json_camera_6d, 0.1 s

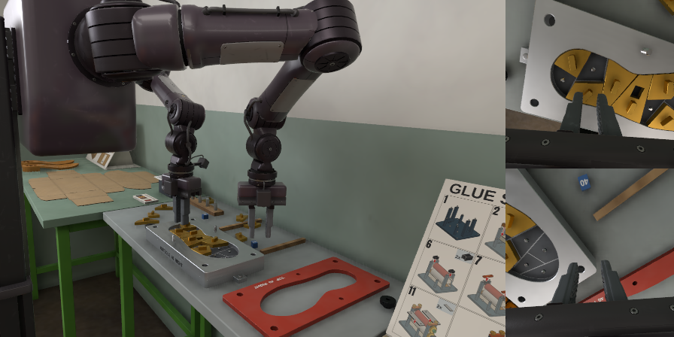R 17 154 877, -4 98 19, 99 1 12, 28. L -194 137 986, -3 98 19, 77 15 -63, 18. Base. Camera 399, 3 -98 -19
{"right": {"position": [0.017, 0.154, 0.877], "rotation": [-0.112, -0.192, 0.975, 0.993, 0.013, 0.117], "gripper": 0.028}, "left": {"position": [-0.194, 0.137, 0.986], "rotation": [0.642, -0.128, 0.756, 0.766, 0.147, -0.625], "gripper": 0.018}, "base": [0.000, 0.000, 0.000]}

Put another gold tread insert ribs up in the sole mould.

{"right": {"position": [0.001, 0.146, 0.933], "rotation": [-0.105, -0.191, 0.976, 0.994, 0.017, 0.110], "gripper": 0.028}, "left": {"position": [-0.228, 0.123, 1.034], "rotation": [0.468, -0.154, 0.870, 0.883, 0.119, -0.454], "gripper": 0.029}, "base": [0.000, 0.000, 0.000]}
